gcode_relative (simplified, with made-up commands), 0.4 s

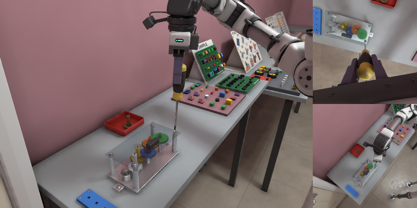R 471 297 1059, 2 2 -100, 73 -68 0, 33. Base. Camera 12 692 1275, 73 -52 -44, -58 -82 1

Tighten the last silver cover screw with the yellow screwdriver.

G91 G1 X1.9 Y0.0 Z-2.7 A0.0 B0.0 C0.0 S23.6
